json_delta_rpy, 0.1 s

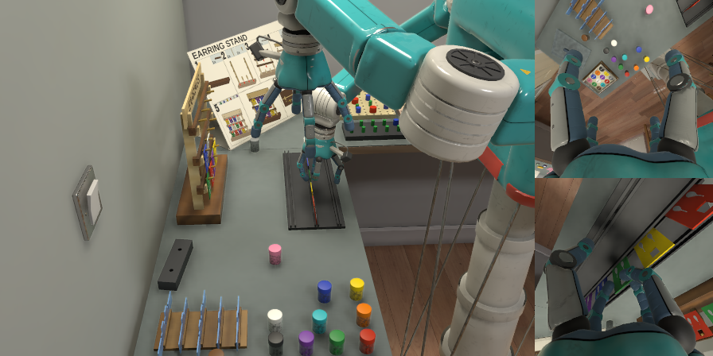R 366 -304 63, 13 -2 -99, 98 -15 13, 64, tips 0 -58 123, 1 0 118, 0 19 125, -30 0 123. L 457 120 428, 0 0 -100, 1 -100 0, 126, tips 0 73 123, 73 0 123, 0 -73 123, -73 0 123. Base. Camera 559 861 812, -5 -84 -54, -100 8 -3

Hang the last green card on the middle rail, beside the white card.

{"right": {"grip": 0.45, "middle": {"middle_x": 0.0, "middle_y": -2.0, "middle_z": 0.2}}}
